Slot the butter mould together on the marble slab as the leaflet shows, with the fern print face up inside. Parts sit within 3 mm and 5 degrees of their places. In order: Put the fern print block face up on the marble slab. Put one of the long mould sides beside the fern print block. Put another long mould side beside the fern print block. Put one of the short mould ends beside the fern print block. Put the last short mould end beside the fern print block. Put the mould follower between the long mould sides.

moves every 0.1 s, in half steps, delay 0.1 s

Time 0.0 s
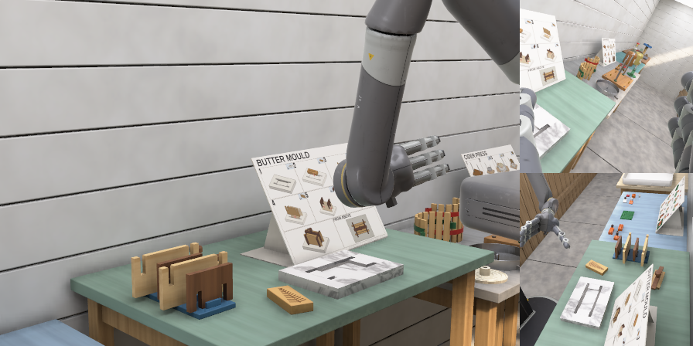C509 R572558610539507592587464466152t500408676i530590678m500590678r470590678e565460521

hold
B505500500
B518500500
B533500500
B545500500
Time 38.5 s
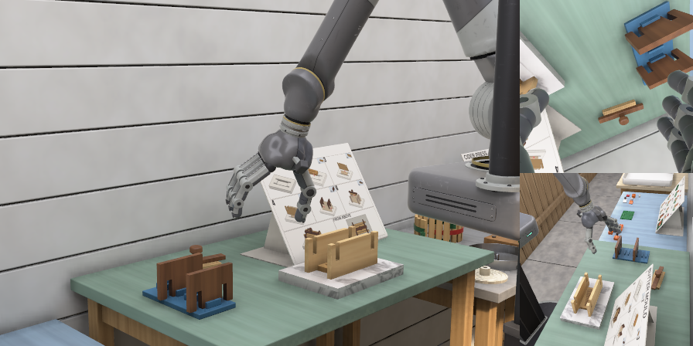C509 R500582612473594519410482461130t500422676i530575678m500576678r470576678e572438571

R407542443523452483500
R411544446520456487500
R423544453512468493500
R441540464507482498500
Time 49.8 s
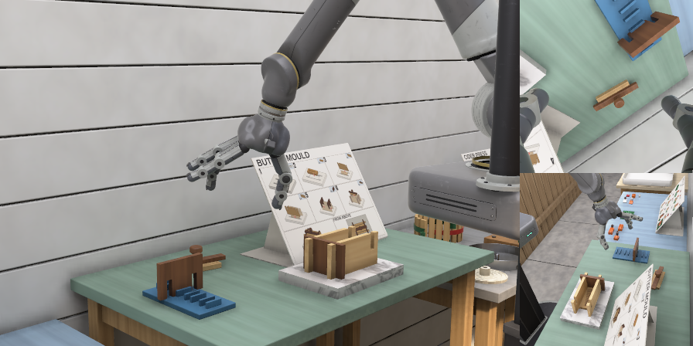C509 R487574624468593516407472478129t500422676i530622659m500575679r470624657e570440579

R394538462527450484500e408556455
R401550466528452480500e405568451
R413564469526454480500e411576460
R429584477520460487500e420578475
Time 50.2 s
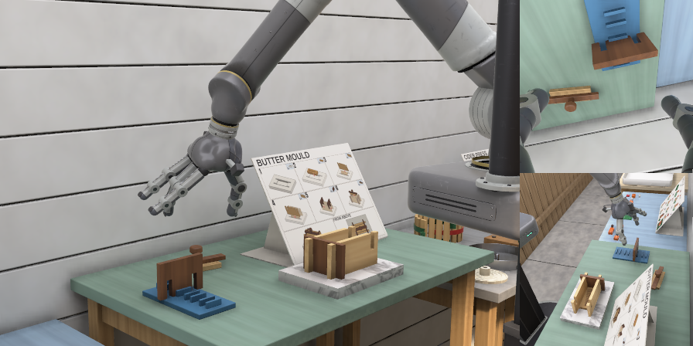C509 R465584617475594524419493442129t500422676i530622660m500575679r470624657e550454570

R450598485512470493500
R477596492507484498500
R495584497
R502560499
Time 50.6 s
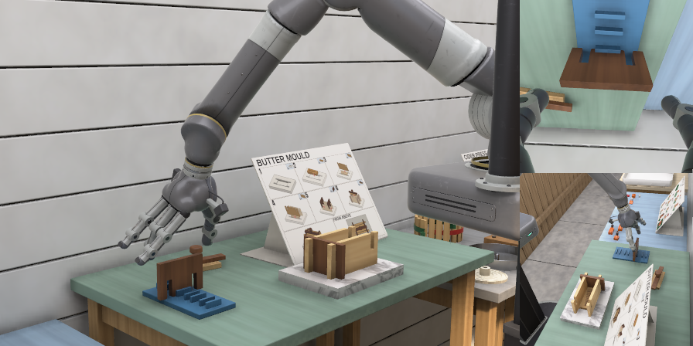C509 R458604615476593526428501431129t500422676i530622660m500575679r470624657e537468569

R504538501
R501518502
hold
hold
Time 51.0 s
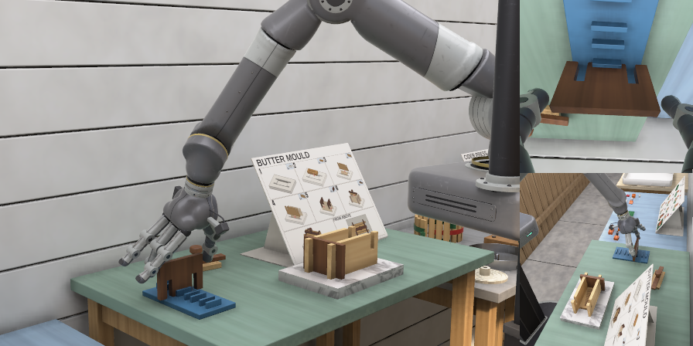C509 R458610615475593526428500431129t500422676i530622660m500575679r470624657e535471569

Rt500502500i500503497
Rt500511500m500491500
Rt500512500m500489500
Rt500510500m500490500
Rt500503501i500503498m500494501r500499501
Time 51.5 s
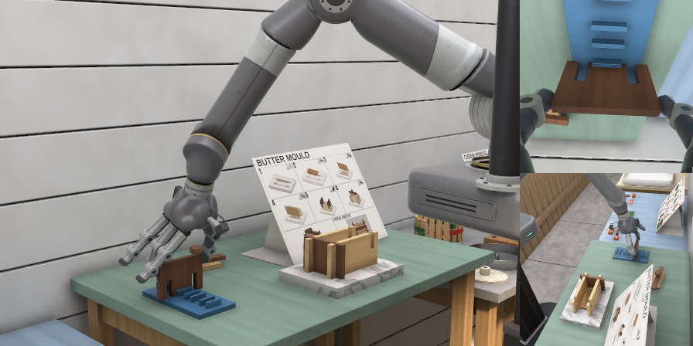C509 R458610615475593526428500431113t500431676i530621660m500567678r470624657e535471569

Rt500514502i500499500m500473501r500494505
Rt500528500i500496503m500454496r500493506
Rt500533499i500492506m500450494r500492506
Rt500537497i500492506m500449491r500492506
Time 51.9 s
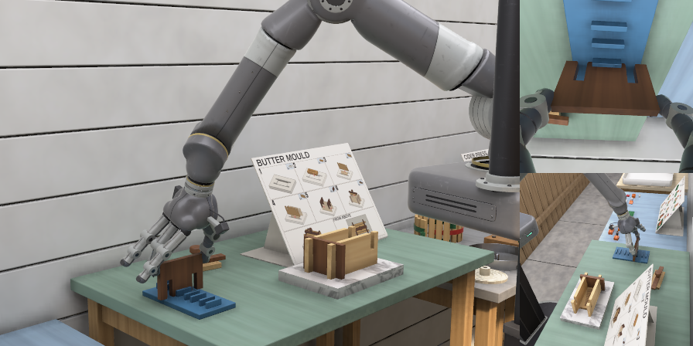C509 R458609615475593526428500431109t500431677i530619661m500564679r470619662e535471569

Rt500535497i500492506m500451492r500492506
Rt500532498i500492505m500453493r500492505
Rt500529499i500492505m500455495r500492505
Rt500526500i500492505m500459496r500492505
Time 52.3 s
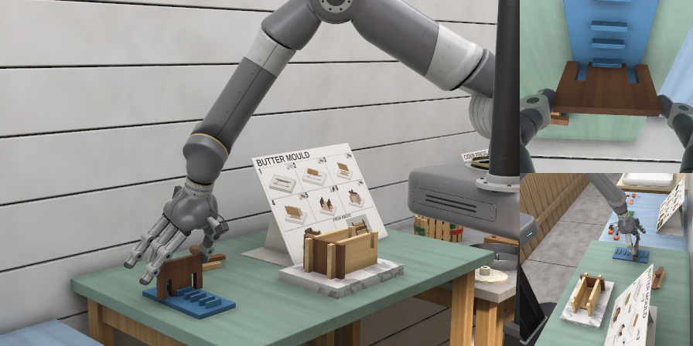C509 R458610615475593526428500431109t500433676i530608669m500565679r470608670e535471569

Rt500524500i500492505m500461497r500492505
R502486501t500533498i500492505m500448492r500492504
R502466501t500535498i500494503m500446491
R509440504499502502500r500496502
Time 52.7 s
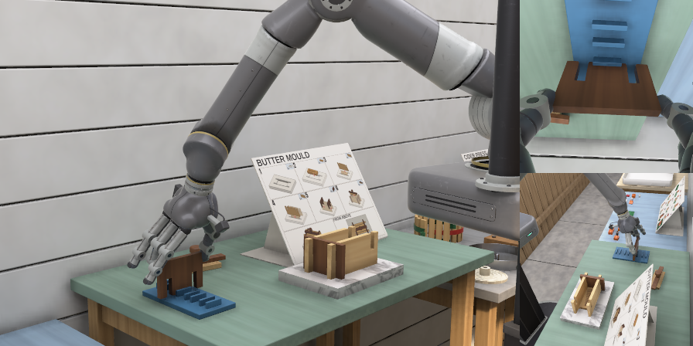C509 R458606615475593526428500431109t500433676i530599675m500565679r470598675e537469569

R524422510498508501500r500496502
R548418523493520504500i500498501
R573424536487532509500
R593438547482540514500
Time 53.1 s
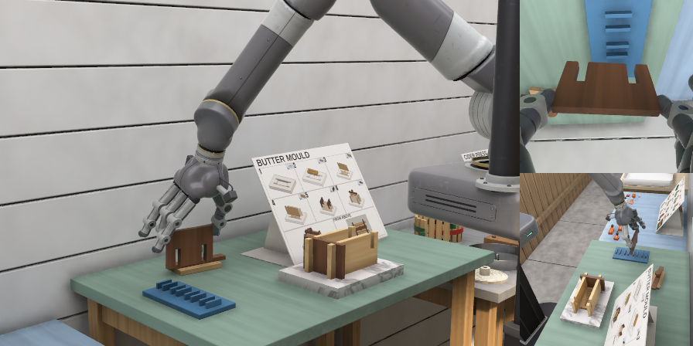C509 R468589619474593525419493442109t500433676i530596676m500565679r470595676e549455571

R603454550478544519500
R606466553477546519500
R608474553478546515500
R608480553479548509500e568464534
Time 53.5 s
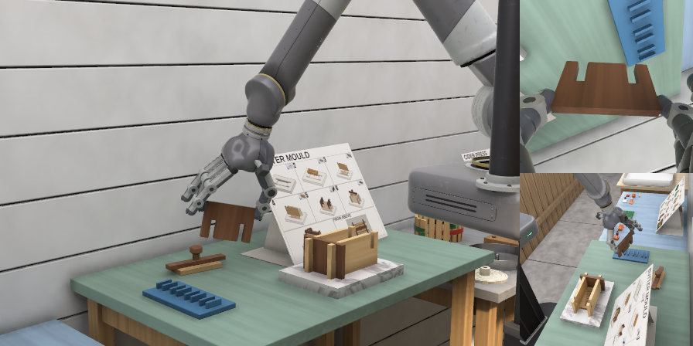C509 R491581630469593520407474475109t500432676i530596676m500565679r470595677e567442583

R609484551481550501500
R607488551484550492500
R606494553488552484500
R602498552493552478500
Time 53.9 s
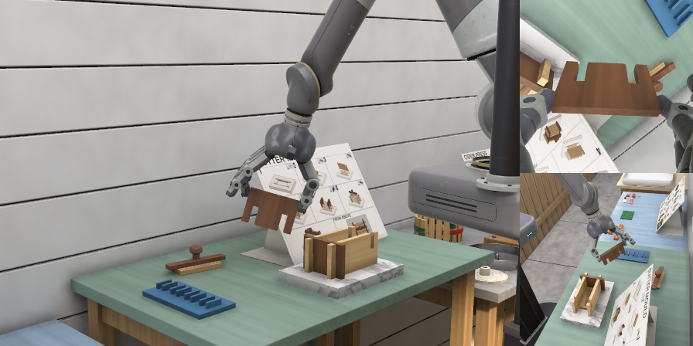C509 R512579640476595518404474510109t500432676i530596676m500565679r470595677e576437585

R598500550499552471500
R597502550506552469500
R595504549511550468500
R595506549512548470500e434536468
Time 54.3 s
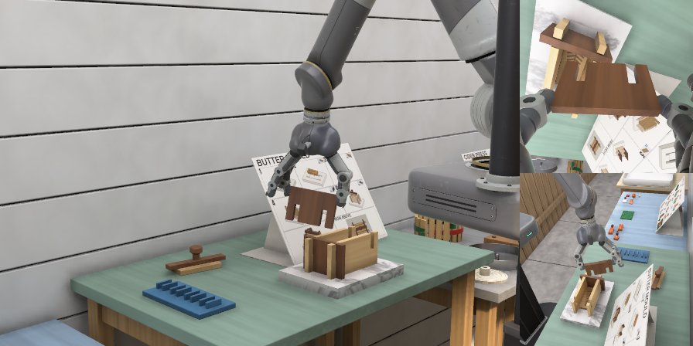C509 R538579652507597523414494551109t500432676i530596676m500565679r470595677e569440578

R597508550513544474500e435540479
R587510546511532482500e452530496
R575514538507518489500e472520511
R553516528505508495500
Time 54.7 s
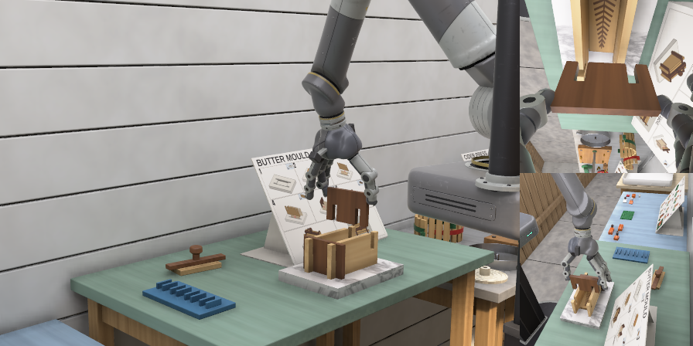C509 R555581660524594524429500570109t500432676i530596676m500565679r470595677e560445577

R529518516
R511512507
hold
R500500500
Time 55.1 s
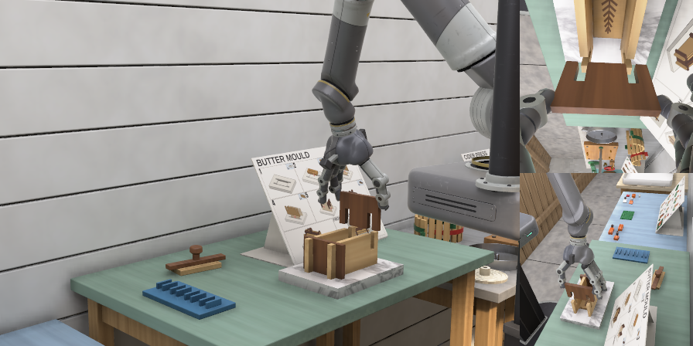C509 R561584663526593525430500572109t500432676i530595676m500565679r470595677e558447580

hold
hold
R500506500
R500516500
R500524500
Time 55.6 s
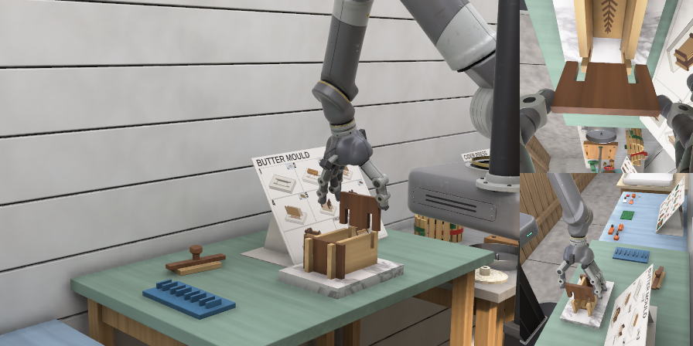C509 R561585663526593526430500572109t500432676i530595676m500565679r470595677e557448580

R500528500
R500532500
R501536498
R500534500
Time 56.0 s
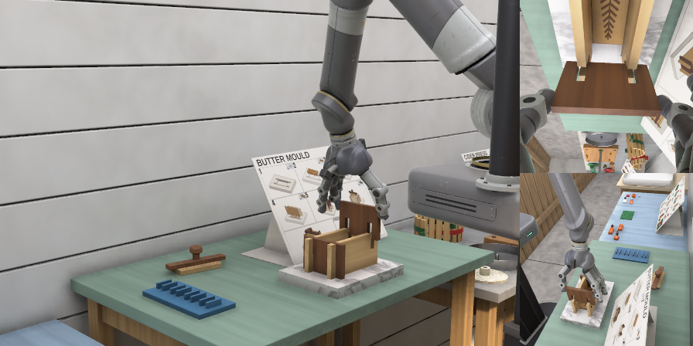C509 R561592663526593526430500572109t500432676i530595676m500565679r470595677e553452584

R502526501
R502526501502500501500
R502530501503500497500
R500530500503500497500
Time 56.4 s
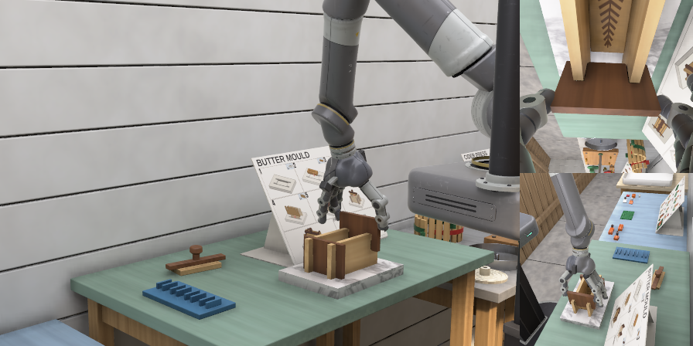C509 R562599663526593526430499572109t500432676i530595676m500565679r470595677e548457586

R500528500
R502526501499500502500
R500522500497500503500
R498514499497500503500
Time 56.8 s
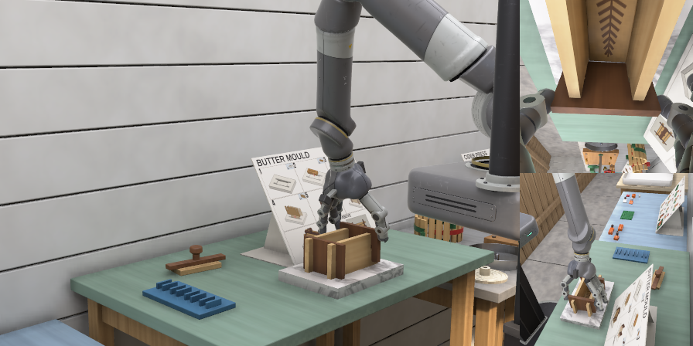C509 R561605663527592527430500572109t500432676i530595676m500565679r470595677e546460589

hold
R500500500
hold
Rt500532498i500499500m500452493
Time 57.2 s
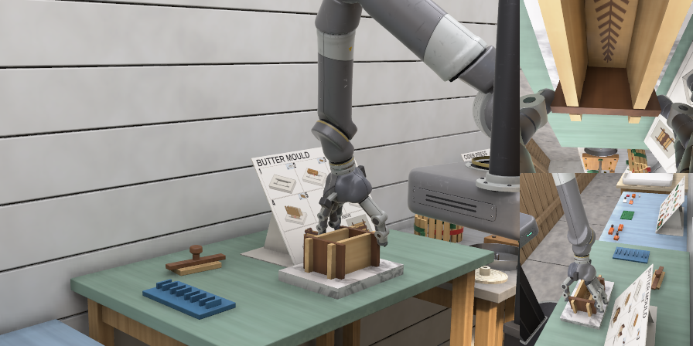C509 R561606663526593526430500572109t500432676i530595676m500565679r470595677e546460590

Rt500515501m500478500
Rt500499500i500501500m500500501
Rt500498500i500501500m500501500
Rm500501500
R500488500
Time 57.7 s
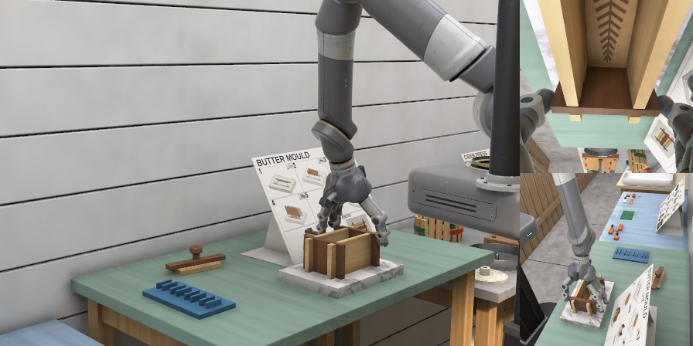C509 R561606663526593526430499572114t500430676i530596676m500567679r470595677e546460590

R500470500t500496500i500507496m500502499r500507496
R499456498t500496501i500528482m500497500r500529481
R495450495t500501501i500521487m500492501r500522486
R474452487499498502500t500507502i500506496m500485501r500507496
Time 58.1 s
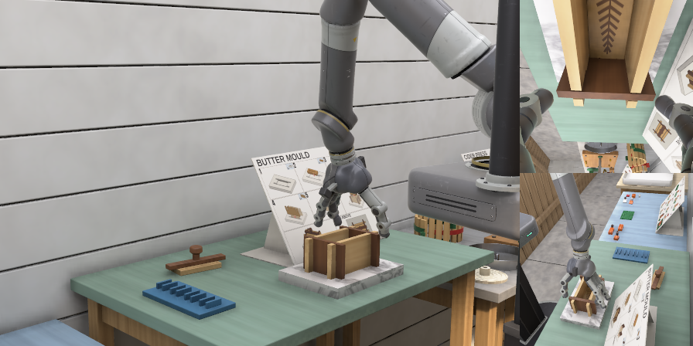C509 R560598662525593526430499572115t500427677i530616664m500565679r470615664e550454585

R451458475499494504500t500493499i500499501m500501499r500500501
R430464467497490510500t500500499i500508493m500497499r500509493
R416470464495486519500t500506498i500511491m500491499
R408480466494480530500t500514499m500489500r500507494
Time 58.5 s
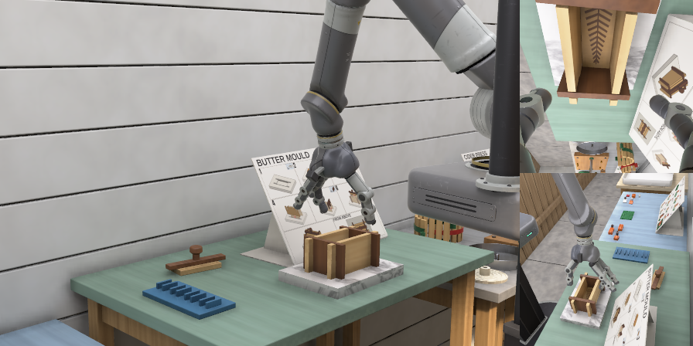C509 R548590657518595526426496567110t500426677i530619662m500560678r470620661e555450580

R404486471494478538500t500514500m500488500
R403488477496478538500t500512500m500488500
R399490482497476536500m500488500e543482550
R397496490501476529500t500508500m500488500e517496546
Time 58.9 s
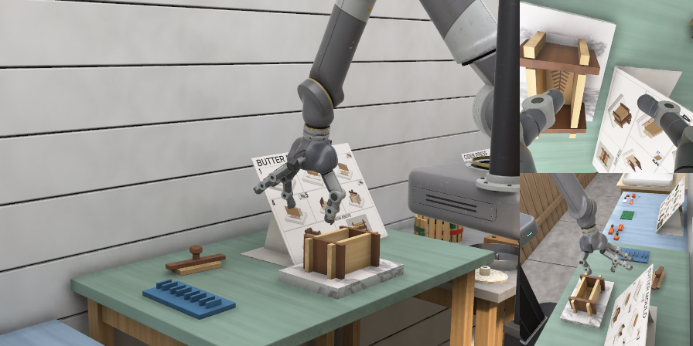C509 R526587651489597524420477555080t500441676i530625657m500544678r470624657e567442584

R395500497503480519500t500508500m500495500e495510536
R391504505504482507500t500510500m500494500e462526511
R392508511507482496500t500511500
R392512517510482484500t500512500
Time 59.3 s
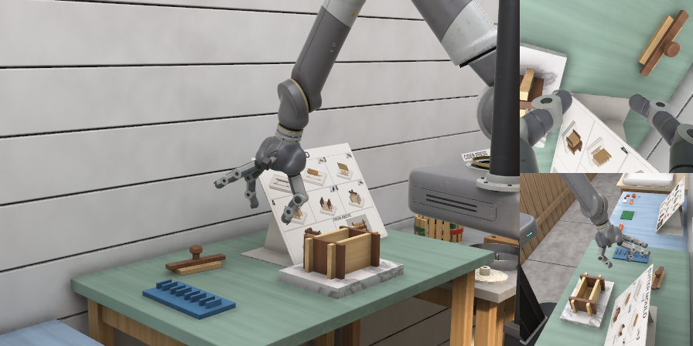C509 R500588651477594524414469540059t500452676i530625657m500534678r470625657e560447588

R394514524511486474500t500512500m500499500
R402518528512488470500t500507499i500498502m500489497r500499501
R409522530512488470500t500501500i500499500m500500499r500500499
R417526534510490471500t500503500i500500499m500502500
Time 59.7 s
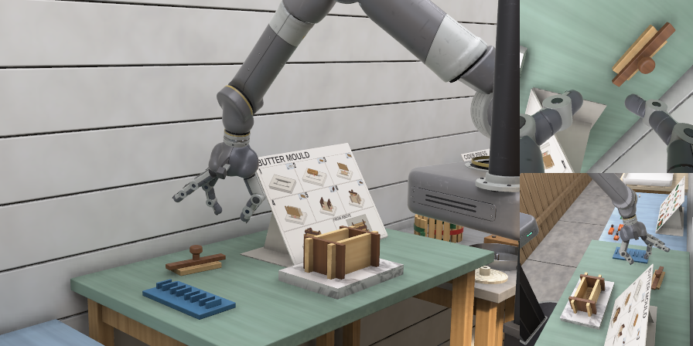C509 R479592658496595530405487529043t500461676i530623658m500528677r470624658e539467581

R420532537508490477500i500501499
R428540539506490483500r500503497
R442550530503492490500r500503497
R461558523r500503497
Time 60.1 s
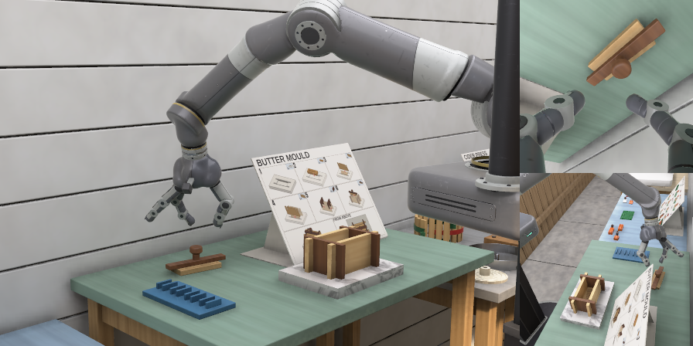C509 R464601665508594533403501522046t500464676i530625657m500533678r470620661e527490587

R480564513501498502500
R493564504r500503497
R498552499r500506495
R500534500
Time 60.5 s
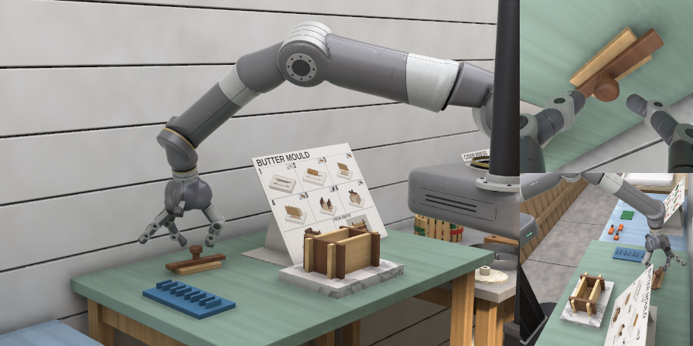C509 R461614667508594534402501522046t500464676i530625657m500533678r470618662e524501591

R500514500r500508493
Rr500503497
hold
hold
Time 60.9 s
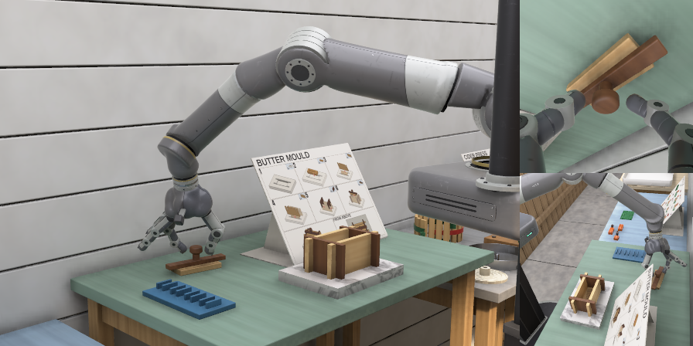C509 R461616667507594534402500521046t500464676i530625657m500533678r470624657e523501591

Rt500505500m500496500
R502500501t500512500m500489500
Rt500512500m500489500
Rt500504499m500495499
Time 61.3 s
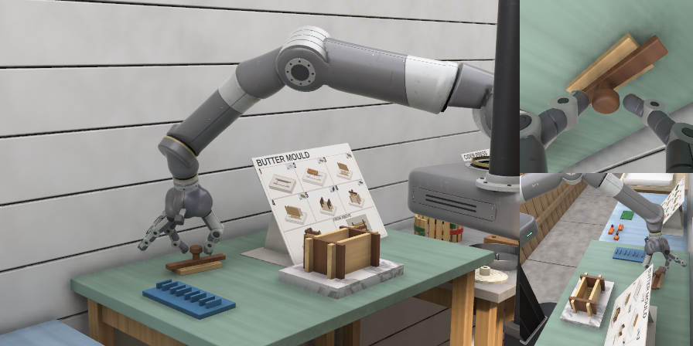C509 R461616667507594534402500521033t500470676i530625657m500527678r470624657e523501591

Rt500514495i500495504m500480493r500495504
Rt500523490i500493506m500466484r500493506
Rt500529487i500493506m500459478r500492506
Rt500529487i500492506r500492506
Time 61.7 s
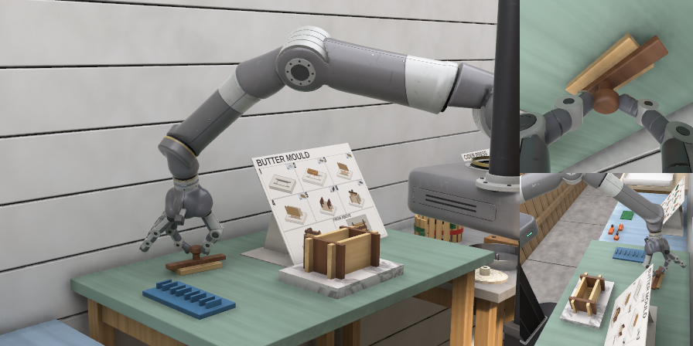C509 R461616667507594534402500521023t500475675i530620661m500522677r470620661e523501591

Rt500528488i500492506m500460479r500492506
Rt500527488i500492506r500492505
Ri500492505m500461480r500492505
R500496500i500492505m500460479r500492505
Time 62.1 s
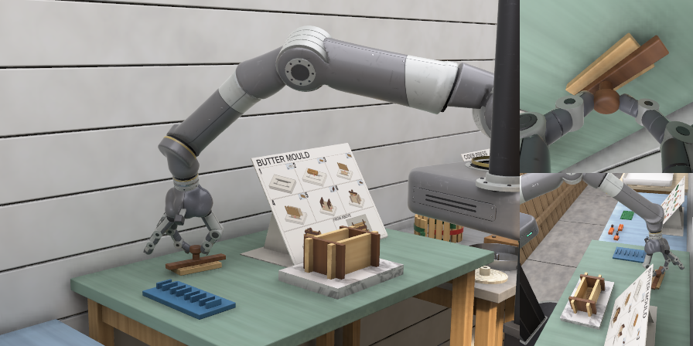C509 R461616667507594534402500521023t500476675i530611668m500522677r470610668e523501591

R500480500t500528488i500492505m500458478r500492505
R505462495t500528487i500492505r500492505e506472485
R523440483499498502500r500492504e514438471
R539428469497496505500
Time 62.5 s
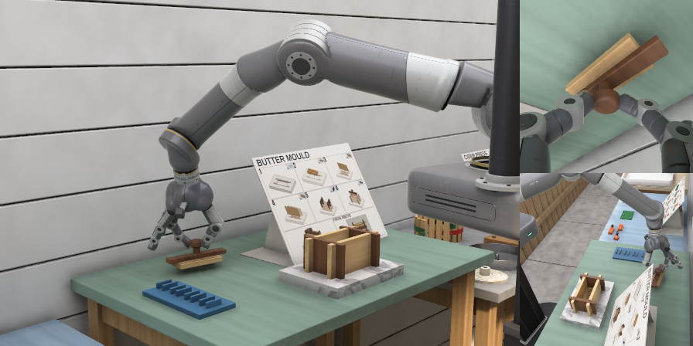C509 R462611666507594534402499521022t500476675i530601674m500522677r470600674e524498589

R554432460495496511500
R563444457494494517500m500458477r500497501e555388473
R569452458491492518500e566390486
R573456459490492522500e577392506
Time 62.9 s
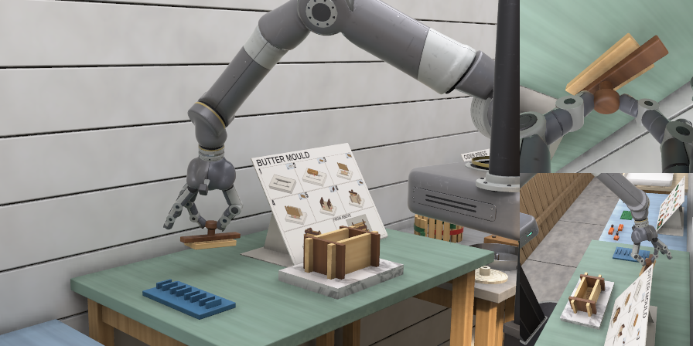C509 R476596656493595529402488516022t500476675i530599675m500522677r470595676e537469582

R579460461490492522500e587400514
R591462462490492522500e599406526
R601462462491492518500
R608464468496494507500
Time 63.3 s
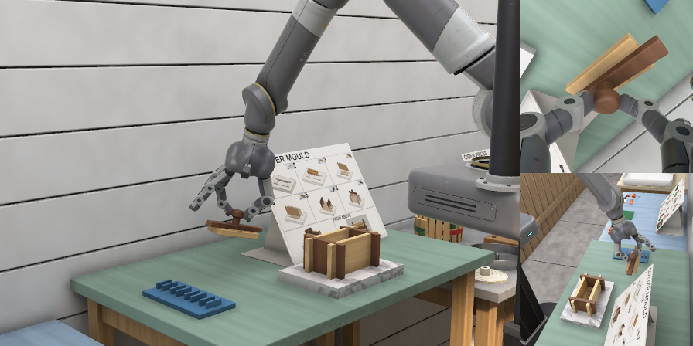C509 R492588648476594524404473511022t500476675i530599675m500522677r470594676e553452585

R607468476501494496500
R604474482508496486500e558462468
R603480492512498476500e539474454
R600484503514500469500e521486452
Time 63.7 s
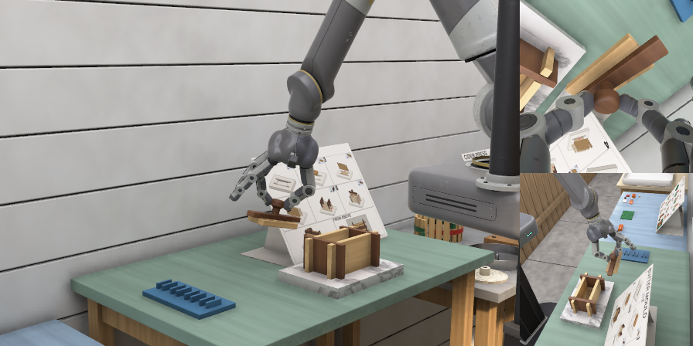C509 R518581643481594527403478506022t500476675i530599675m500522677r470594676e574438581

R596488513515502465500e505494456
R595494523515502467500
R598500530514502471500
R589512531511502480500
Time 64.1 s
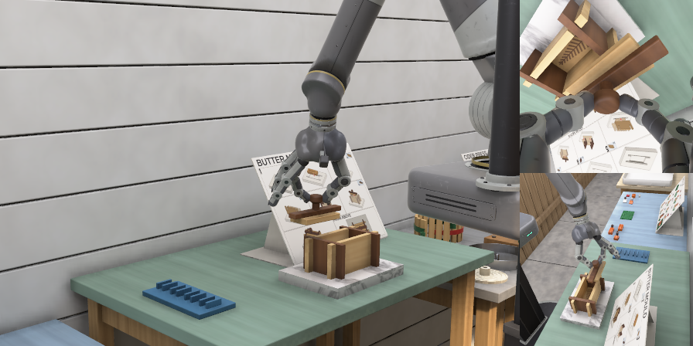C509 R539580646502593536400500505022t500476675i530599675m500522677r470594676e575436574

R569522530507502489500
R541528523
R519528513501500496500
R507520504
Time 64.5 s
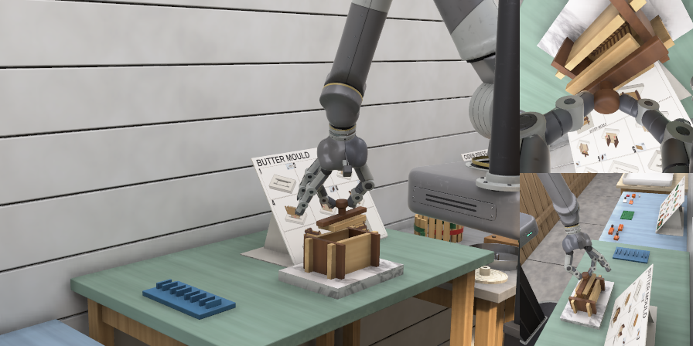C509 R550585651506592538400504505022t500476675i530599675m500522677r470594676e570439576

hold
hold
hold
hold
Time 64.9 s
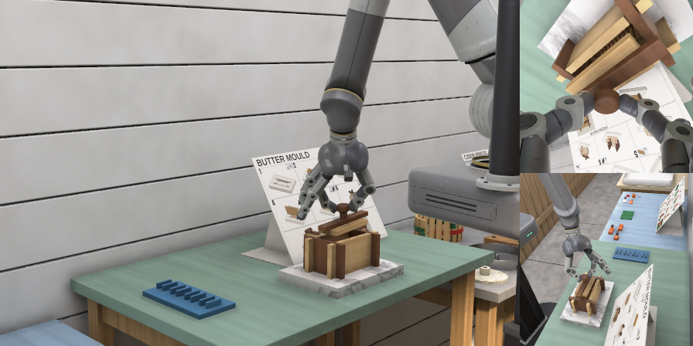C509 R550586651506592539400505505022t500476675i530599675m500522677r470594676e569440576

R500502500502500501500
R500506500501498502500
R500510500501496504500
R502512501
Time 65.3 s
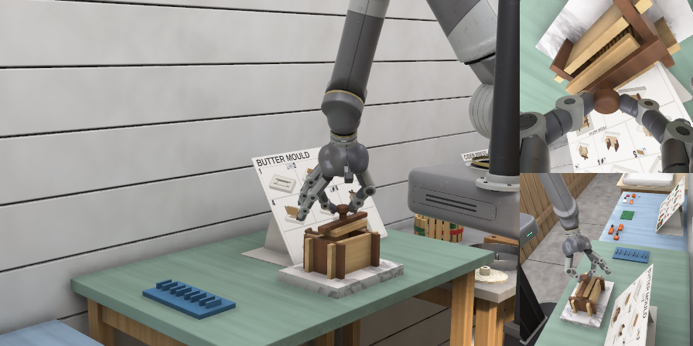C509 R550588651504592539400503504022t500476675i530599675m500522677r470594676e568440576

R501510498
R499510498
R497508497
R497506497499500502500
